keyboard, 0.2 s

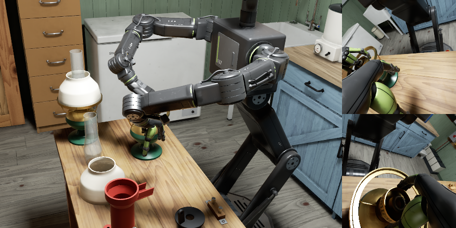R -75 739 1384, 2 100 -1, 97 -2 -25, 85, tips 15 -4 124, 24 96 126, 6 97 126, -10 41 59, -22 40 55. L -35 741 1133, 0 100 0, -45 0 -89, 96, tips 15 12 123, 24 -104 125, 7 -106 126, -10 -40 66, -21 -39 60. Base. Camera 939, 2 48 88, 100 -4 0

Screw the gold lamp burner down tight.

R> f1 s1 k1 q24 x1 thumb 0 1 0 ring 0 -1 2 L> s1
